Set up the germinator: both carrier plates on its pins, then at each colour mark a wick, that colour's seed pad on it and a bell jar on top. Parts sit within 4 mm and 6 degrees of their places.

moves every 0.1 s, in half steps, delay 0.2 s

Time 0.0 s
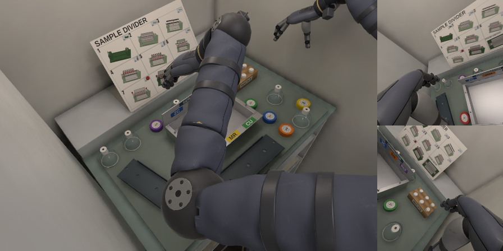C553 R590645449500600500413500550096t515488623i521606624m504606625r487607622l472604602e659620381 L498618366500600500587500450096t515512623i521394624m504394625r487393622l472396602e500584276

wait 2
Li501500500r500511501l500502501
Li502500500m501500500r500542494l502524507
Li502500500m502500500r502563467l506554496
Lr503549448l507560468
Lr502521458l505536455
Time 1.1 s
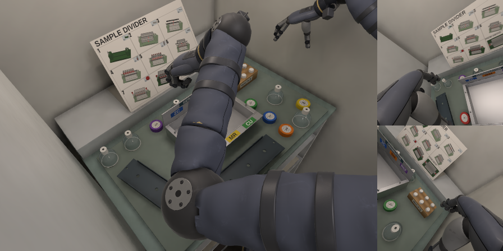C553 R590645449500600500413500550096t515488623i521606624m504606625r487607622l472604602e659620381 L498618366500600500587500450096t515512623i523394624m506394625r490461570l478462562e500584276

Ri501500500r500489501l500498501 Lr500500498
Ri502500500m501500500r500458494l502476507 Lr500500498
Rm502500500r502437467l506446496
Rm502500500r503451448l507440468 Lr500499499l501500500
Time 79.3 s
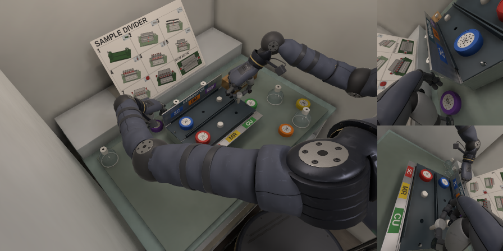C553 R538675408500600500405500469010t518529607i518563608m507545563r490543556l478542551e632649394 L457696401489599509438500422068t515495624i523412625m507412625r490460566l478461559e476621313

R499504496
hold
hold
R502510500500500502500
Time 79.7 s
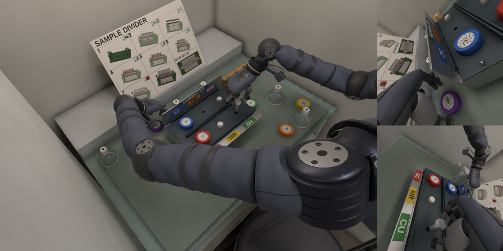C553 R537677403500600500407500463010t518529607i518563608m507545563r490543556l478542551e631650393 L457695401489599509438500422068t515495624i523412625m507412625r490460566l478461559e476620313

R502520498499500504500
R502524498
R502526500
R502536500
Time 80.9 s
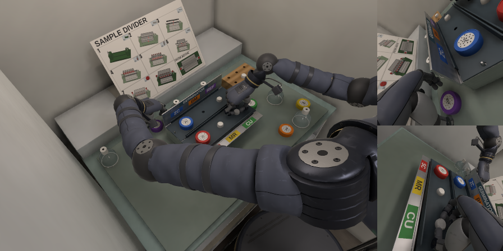C553 R537691403499600500407498463010t518529606i518563608m507545563r490543556l478542551e633654389 L457695401489599509438500422068t515495624i523412625m507412625r490460566l478461559e476620313

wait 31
Rt499504498i502492496
hold
hold
Ri501493497 L502514502t500497500i500503500m500503500
R500502500t500501499i500497499 L502530502t500495500i500505500m500505500
Rt500499500i500501500 L502534502t500495500i500505500m500505500
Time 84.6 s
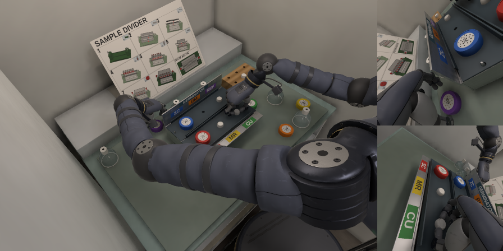C553 R537691403499600500407498463010t517529606i519563608m507545563r490543556l478542551e633654389 L457695401489599509438500422068t515495624i523412625m507412625r490460566l478461559e476620313

R500498500t500498500i500502500 L500526502t500495500i500505500m500505500
R502486500t500496501i500503500 L500518500t500496500i500505500m500505500
R501472504t500495501i500504500 L500510500t500501500i500505500m500505500
R505464519502498502500t499493501i499508500m500499504r500498504l500498503 L500504500i500505500m500505500
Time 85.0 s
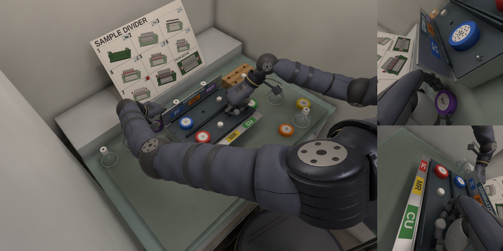C553 R537691403499600499407499463012t517528606i518565608m507545563r490543556l478542551e632654389 L457702401489599509438500422057t515490624i523417625m507418625r490460566l478461559e479624316

R511464538506496503500t499495500m500499506 Li500505500m500499500
R517472563512494504500t499497499m500500506r500498507l501498506 Li500505500m500498500
R520484582516494504500i499501500m500500506l500500504 Li500505500
R523496592517492507500m500499505r500500504l500500502 Lt500495500i500501500m500503500
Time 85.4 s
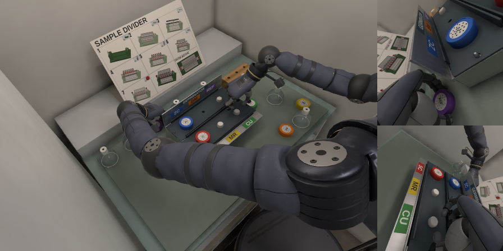C553 R538684407497600501408498462023t517521607i518572608m507544567r490541559l478540553e633652392 L457703401489599509438500422053t515491624i523423625m507422625r490460566l478461559e480625317

R525502595517492509500r500500502l500500502 Lt500490499i500502499m500506499r500500498l501500499
R525506593517492509500r500500502 Lt501486499i500504499m500507499r500500497l501500497
R525512593517492507500m500500501 Li499506499r500500497
R523514592517492509500l501500501 L500496500t501488499i499508499m499507499r500500497l501500497
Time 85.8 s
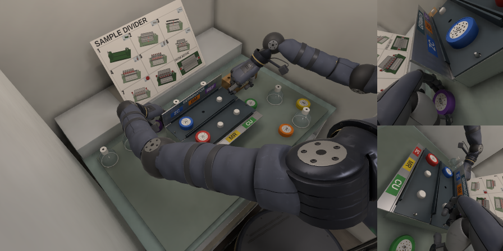C553 R543683426492599513410499457024t516520606i517573608m507543573r490541564l478540557e636647398 L457703401489599509438500422051t515489624i524424625m507422625r490460565l479461559e480625317

R523518590517492509500r500500501 L500490500r500500497
R524520586517492507500 L500480500r500500497l500500498
R521520576515494506500l500499501 L502470500
R514520555509496505500 L507446507500502500500r500499497l500500498
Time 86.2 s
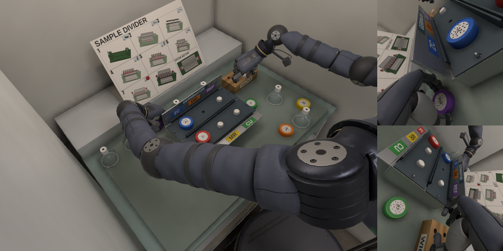C553 R548686449485595526413500450024t516520606i517573608m507543574r490541566l479540559e635641403 L457702401489599509438500422049t515488624i523425625m506424625r490460561l479460555e479624316

R509516536507496505500 L516424514500504500500e477458489
R504510515 L530416529500508500500t500487499r500499498l500499498
R501504504502500500500 L543418539500512500500
L556426547500514500500r500499499l500499499
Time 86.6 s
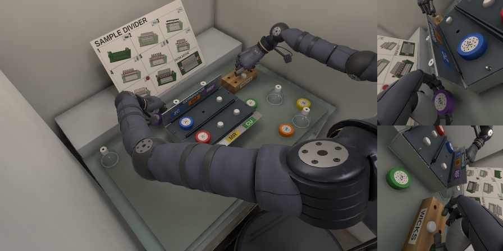C553 R551690461480593532415500447024t516520606i517573608m507543574r490540566l479539560e633639404 L459689403489599509436500423049t515489624i523425625m506424625r490459558l479460553e475616313

L564432548500516500500
L572440547498518498500
L577446543500520498500r499499499l500499499e511472536
L586454537500520500500
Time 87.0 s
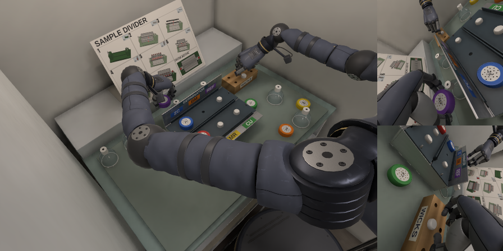C553 R551690461480593532415500447024t516520606i517573608m507543574r490540566l479539560e633639404 L472673413490599510428500431049t515489624i523425625m506424625r490458557l478459552e476610320

L590458531500522500500
L596468524500522500500
L599478516500522500500
L602492505500522500500e513500522
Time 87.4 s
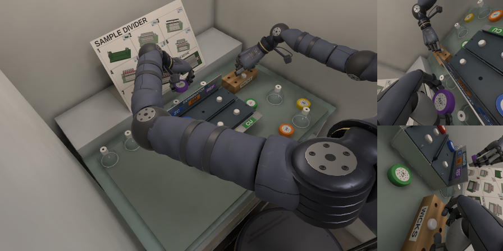C553 R551691461480593532415500447024t516520606i517573608m507543574r490540566l479539560e633639404 L491663421492599511418500443049t515489624i523425625m506424625r490458556l478458551e479606327

L599506498500520498500e512502518
L590528493500518498500
L574546489500516500500
L552564489500512500500
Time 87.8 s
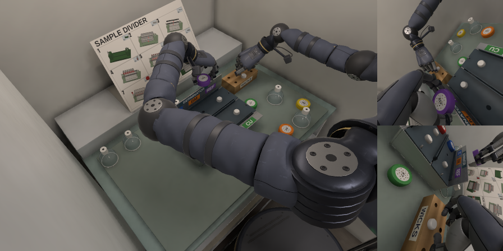C553 R551691461480593532415500447024t516520606i517573608m507543574r490540566l479539560e633639404 L510662422494599512411500455049t515489624i523425625m506424625r490458556l478458551e481606330

L531572494
L515562496500502498500
L504544499
L498522500
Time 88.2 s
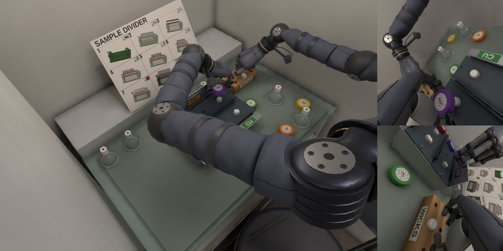C553 R551690461480593532415500447024t516520606i517573608m507543574r490540566l479539560e633639404 L522675420495599513407500463049t515489624i523425625m506424625r490458556l478458551e484613332

L498506500
hold
hold
L502508498498500502500
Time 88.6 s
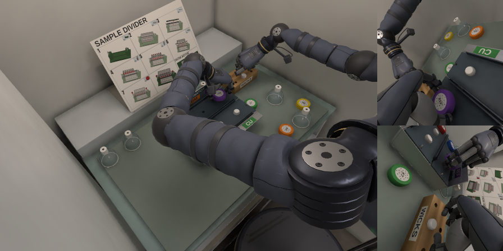C553 R551690461480593532415500447024t516520606i517573608m507543574r490540566l479539560e633639404 L523681420495599513407501463049t515489624i523425625m506424625r490458556l478458551e486617332

L504516499496500501500e507498507
L506520499
L502520500
L500518498
L500510500
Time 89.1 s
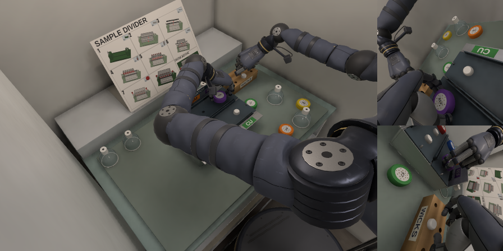C553 R551690461480593532415500447024t516520606i517573608m507543574r490540566l479539560e633639404 L523684420495599511407499463049t515489624i523425625m506424625r490458556l478458551e487617334

hold
hold
hold
hold
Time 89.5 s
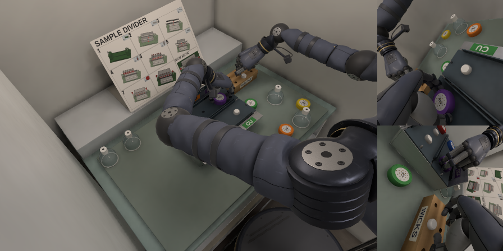C553 R551690461480593532415500447024t516520606i517573608m507543574r490540566l479539560e633639404 L523686420495599511407499463049t515489624i523425625m506424625r490458556l478458551e488619334

R500510500t501503500i501496500 Lt501490500i499505500m501504499
R500522502t501504500i501495500 L500500500t500497500i500502500m500501500
R500526502t501505500i501495500 Lt500501500i500499500m500499500
R500520500i500495500 L500498500t500502500i500497500m499498500
R500514500i500495500 L500484500t500502500i500496500m500496500
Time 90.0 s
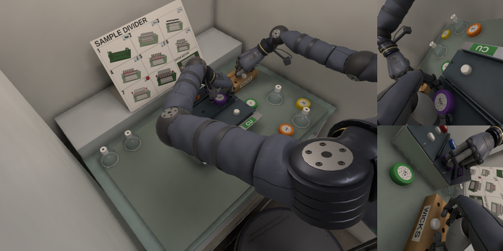C553 R551694461480593532415500447018t517523606i517569608m507543574r490540566l479539560e632639403 L523686420495599511407499463050t515490624i523425625m506423626r490458556l478458551e488619334

R500508500t500502500i500495500 L502466498t500504500i500496500m500496500
Rt500503500i500495500 L511448495500494500500t500506500i500489500m500490500r500500503l501502504
Rt500504500i500495500 L524442489500488500500t500503500r500501504l500501503
R502504500t500500499i500499500 L545454480500478500500r500502507l501502505e474464484
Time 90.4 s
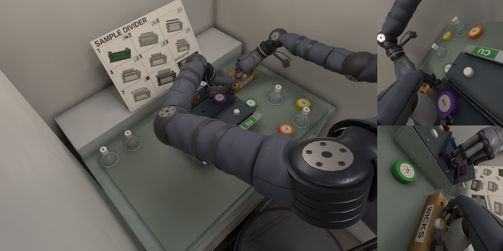C553 R551696461480593532415500447012t517526606i518564608m507543574r490540566l479539560e630639403 L524681419495599511407499463059t515493624i523420625m506419626r490458556l478458551e487617333

R502504500t500502499i500498499m500500499r500500499l500501499 L563474471500470500500t500499500r500500504l500500503e476464484
R502500500t501505498i501496498m500500497r500500497l501500497 L574492464500466500500r500500503l500500503e485476490
R502494500i501495498l501500497 L578504465500464498500r500500502l500500502e494486497
R500482500t500505498i501494498m500500497r500500497l501501497 L580514463500462498500r500500502e505502507
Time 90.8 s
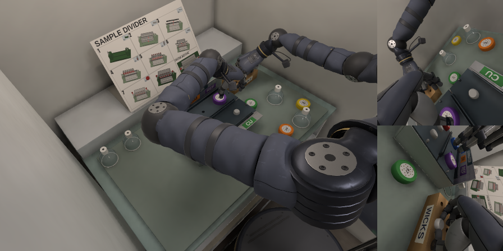C553 R551696461480593532415500447010t517527606i518562607m507543573r490540566l478539559e630639403 L534673414492599510415499447068t515495624i523412625m506411626r490459563l478460556e481610330

R498470500t500502499i501496499m500500497r500500497l501500497 L580522463500462500500r500500502l501500501
R498448498m500500497r500500497l500500498 L580526463500462500500l501500501
R497428495t500501499m500500497r500500497l500501498 L578528465500462500500r500501501
R486426482500498500500m500501498r500501498 L578532465500462500500
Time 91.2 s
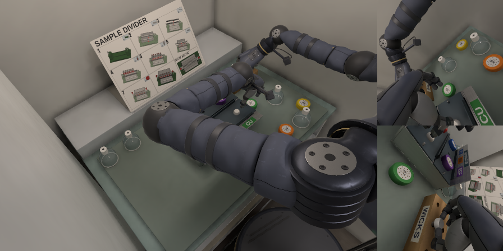C553 R551691461480593532415500448009t518529607i518563608m507543569r490540562l479539555e632639403 L551677406490599508433499426068t515495624i523412625m506411626r490459565l478460558e482610331

R471436465 L578536465502462500500l500501501
R453448447500496500500 L578538465502462500500
R441458433500494500500 L578540467502462500500
R436470424498492500500 L573542468502464502500
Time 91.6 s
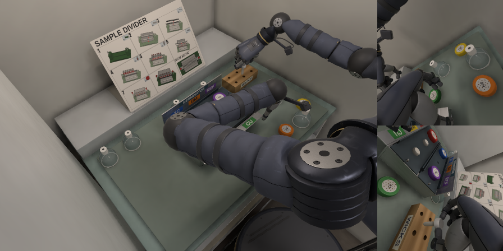C553 R547676456480593532415500447010t518529607i518563608m507544567r490541559l479541553e634638405 L568684398488599505457500410068t515495624i523412625m506411626r490460566l479461559e491624334

R436478424498492500500 L567542469500468502500e575556513
R434484424500492500500 L550536475500476500500e557540508
R432488423500492500500 L533528485500486500500
R433494422500492500500 L515516492500494500500
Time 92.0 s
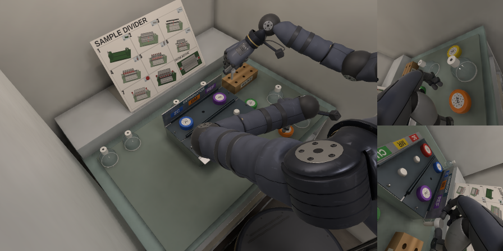C553 R531670437478593530419500441010t518529607i518563608m507544567r490541559l479541553e626639402 L584693391487599502482500402068t515495625i523412625m506411626r490460566l478461560e510641337

R433498422500494500500 L505504497500498500500
R433504422500494500500
R434510424500492502500
R440520429500492502500e457498476
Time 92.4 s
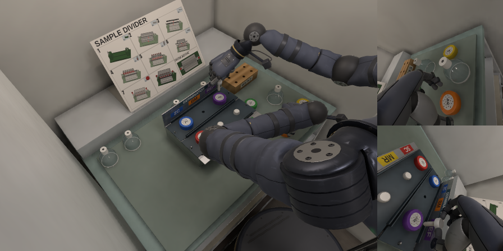C553 R516669420477593529422500437010t518529607i518563608m507544567r490541559l479541553e616639398 L586696390486599502485500401068t515495625i523412625m506411626r490460566l478461560e513643337

R448526438500494500500e468488487
R464528458i500495498e482486499
R481528479t499502499e493490505
R493518491t500503499i501494497m500500498r499501499l500500499e499496504
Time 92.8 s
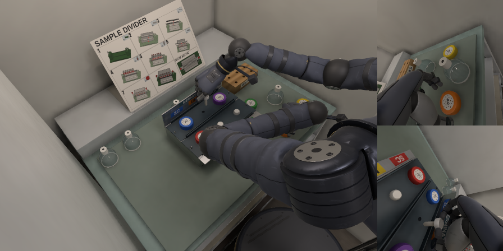C553 R505674408476593528425500434010t518529607i518563608m507544567r490541559l479541553e609638394 L586695390486599502485500401068t515495625i523412625m506411626r490460566l478461560e513643337

Rt500501499i501496498m500500499
hold
Rm500500501l500500501
R500502500r500500501
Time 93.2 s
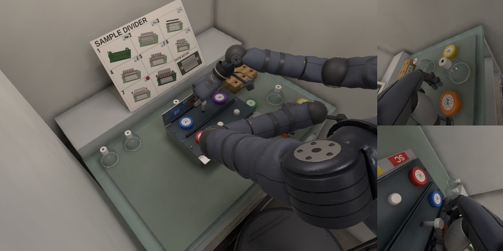C553 R504677406475593528425500434010t518529607i518563608m507544566r490542559l479541553e608637395 L587695390486599502485500401068t515495625i523412625m506411626r490460566l478461560e513643337

R500508502502500498500
R498514502505500495500e493490503
R498518500e495488505
R498524500e500496502
R502536500e501506496
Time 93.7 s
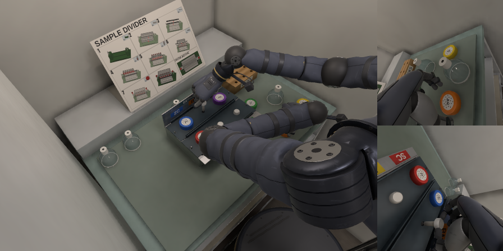C553 R504679407477593530425503434010t518528607i518563608m507544566r490542559l478541554e608636395 L587695390486599502485500401068t515495625i523412625m506411626r490460566l478461560e512643337

R502544498e501506496
R500540498e498502498
R500530500e498498500
R500518500e500496502
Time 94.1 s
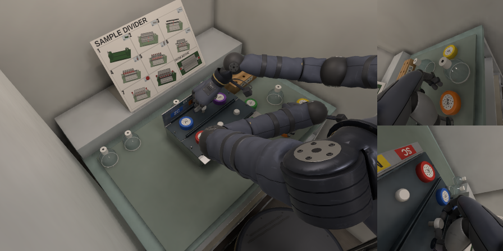C553 R504686406478593530425503434010t518528607i518563608m507544566r490542559l478541554e608636395 L586695390486599502485500401068t515495625i523412625m506411626r490460566l478461560e512643337

R500510500e499496504
Re499496504
hold
Rt499502499
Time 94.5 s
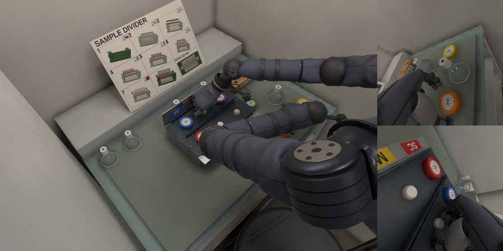C553 R504691406478593530425503434010t518528607i518562608m507544566r490542559l478541554e607636395 L586696390486599502485500401068t515495625i523412625m506411626r490460566l478461560e512643337

hold
Rt499501499i500497499 L500502500t500496500i500504500m501504500
Rt500500499i500499500 L500514502i500505500m501505500
R500500500t500499500i500501500 L498528502t500496500i500505500m500505500
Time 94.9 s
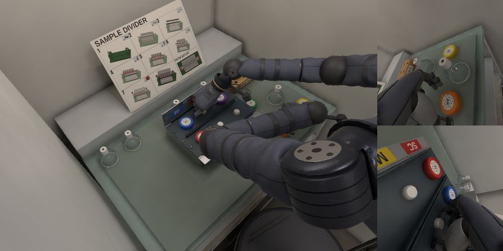C553 R504691406478593530425503434010t518529607i518563608m507544566r490542559l478541554e607635396 L587695390486599502485500401068t515495625i523412625m506411626r490460566l478461560e512643337

Rt500498500i500502500 L498530500t500496500i500505500m500505500
R500496500t500496501i500503500 L500526500t500496500i500505500m500505500
R500486500t500495501i500504500 L500520500t500496500i500505500m500505500
R500470502t500498500i500505500m500500502r500500501l500500501 L500512500t500496500i500505500m500506500
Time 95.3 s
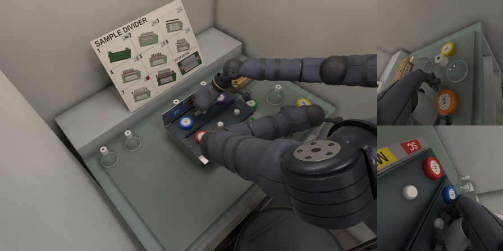C553 R504691407478593530425503434012t518527607i518564608m507544566r490542559l478541554e607635396 L586700390486599502485500401057t515490625i523418625m506417626r490460566l478461560e513644336

R503448508500502500500i499503500m500499504r500500502l501498503 Lt500501500i500505500m500501500
R507432519500504500500m500499505r500500503 L500502498t501499500i500501500m500501500
R513424536498508500500t499501499m500500505l501499504 Lt501493500i500502500m500503499r500500499l501499499
R517424551498512500500r500500502 Lt501488499i500503499m500505498r500500497l501500497
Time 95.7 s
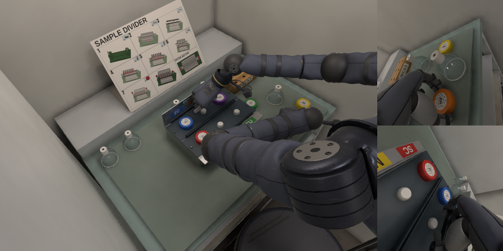C553 R504684407478593530425503434018t518523607i518569608m507544569r490542561l478540555e608633398 L586703390486599502485500401052t515489625i523423626m506422626r490460566l478461560e514645335

R521430562498514498500r500500502 Lt501487498i500505499m500506498l501500497
R525436566498514498500l500500501 L500500500i500507499m500507498r500500497l501500497
R526440572496516499500m499500501r500499501 L500496500t500488499m500507499r500500497l501499497
R526446574496516499500r500499501 L500492500
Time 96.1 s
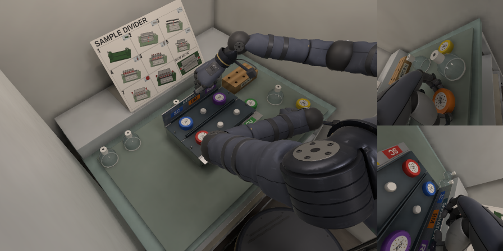C553 R508666419481593531419503441017t517524606i517569608m507544573r490542564l479539559e612625405 L586703390486599502485500401049t515487624i523423625m506422625r490460563l479461557e514645335

R524452572498516500500 L500482500r500500497l500500498
R523460566500514500500r500499501 L496468501l500500498
R517470549500510498500 L485446504500504500500r500499497l500500498e476472513
R511480534500508498500 L469428506500510500500e458456512
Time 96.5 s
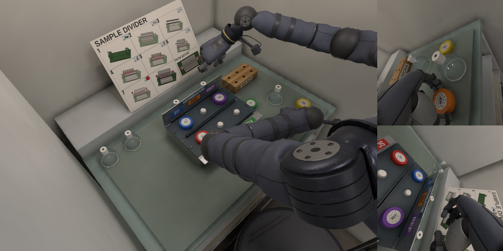C553 R513656433484594531413502450017t517524606i517569608m506544574r490541565l479539559e614620409 L586701390486599502485500401049t515487624i524424625m507423625r490460560l479460554e513645336

R504490517500504500500 L446424508500516500500e435446501
L428432512500522500500r500499499l500499499
R500500498500500500500 L413446516500528500500
R500500498 L405458516500530500500
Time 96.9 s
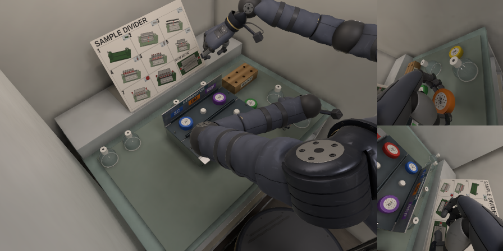C553 R516652441487594531410502456017t517524606i517569608m506544574r490540566l479539559e615616410 L580687391486599503478500402049t515487624i524424625m507423625r490459558l479460552e504637337

L402468518500530500500r499499499l500499499
L400476518498530500500
R500500500 L398484518498532500500e438430451
L396490517500532500500
